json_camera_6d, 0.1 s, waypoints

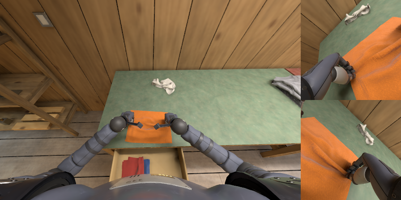R 112 163 684, -1 61 79, -6 -79 61, 0, tips 14 38 125, 20 52 126, 5 50 125, -13 47 121, -28 49 110. L -127 154 691, 0 61 79, -12 78 -61, 0, tips 15 -38 125, 20 -51 126, 4 -51 125, -13 -47 122, -28 -49 109. Base. Head 0 52. Camera 1454, 0 -62 -79
{"right": {"position": [0.112, 0.163, 0.684], "rotation": [-0.998, 0.047, -0.044, -0.064, -0.787, 0.613], "gripper": 0.000, "thumb": [0.014, 0.038, 0.125], "index": [0.020, 0.052, 0.126], "middle": [0.005, 0.050, 0.125], "ring": [-0.013, 0.047, 0.121], "little": [-0.028, 0.049, 0.110]}, "left": {"position": [-0.127, 0.154, 0.691], "rotation": [0.993, 0.092, -0.072, -0.117, 0.783, -0.610], "gripper": 0.000, "thumb": [0.015, -0.038, 0.125], "index": [0.020, -0.051, 0.126], "middle": [0.004, -0.051, 0.125], "ring": [-0.013, -0.047, 0.122], "little": [-0.028, -0.049, 0.109]}, "base": [0.000, 0.000, 0.000], "head": [0.000, 0.907]}

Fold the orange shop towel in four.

{"right": {"position": [0.113, 0.164, 0.686], "rotation": [-0.998, 0.048, -0.042, -0.064, -0.786, 0.616], "gripper": 0.000, "thumb": [0.019, 0.073, 0.107], "index": [0.019, 0.031, 0.116], "middle": [0.005, 0.042, 0.120], "ring": [-0.013, 0.048, 0.122], "little": [-0.028, 0.050, 0.110]}, "left": {"position": [-0.127, 0.156, 0.693], "rotation": [0.993, 0.092, -0.071, -0.116, 0.782, -0.613], "gripper": 0.000, "thumb": [0.019, -0.073, 0.106], "index": [0.019, -0.031, 0.116], "middle": [0.005, -0.042, 0.120], "ring": [-0.013, -0.048, 0.122], "little": [-0.028, -0.050, 0.109]}, "base": [0.000, 0.000, 0.000], "head": [-0.007, 0.905]}
